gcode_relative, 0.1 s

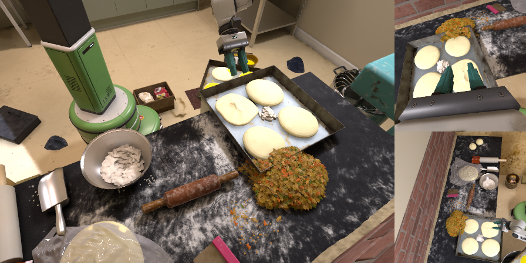R 698 -95 168, 50 -61 -62, -77 -63 0, 35. Camera 714 -742 653, -14 58 -80, 96 28 4

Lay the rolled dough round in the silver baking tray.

G91 G1 X0.5 Y0.0 Z0.3
